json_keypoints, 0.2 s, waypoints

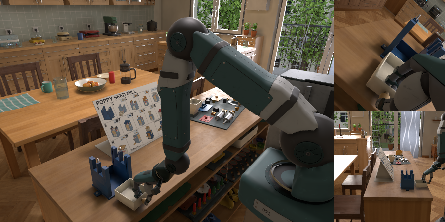R 158 -423 843, 9 -4 -100, 8 -100 4, 18, tips 15 30 124, 21 62 126, 5 63 125. Base. Camera 564 60 1474, -67 -61 -42, -68 74 1
{"arm": {"points": [148.0, -419.1, 962.1, 156.6, -404.5, 841.8, 159.7, -442.2, 843.4], "thumb": [15.4, 29.5, 124.3], "index": [21.2, 61.9, 125.8], "middle": [4.6, 62.8, 125.3]}, "base": [0.0, 0.0, 0.000]}

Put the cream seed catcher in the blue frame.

{"arm": {"points": [148.9, -429.3, 962.0, 157.3, -422.6, 841.9, 159.3, -445.7, 843.0], "thumb": [16.7, 45.5, 119.4], "index": [20.7, 50.4, 121.8], "middle": [4.0, 57.7, 123.3]}}
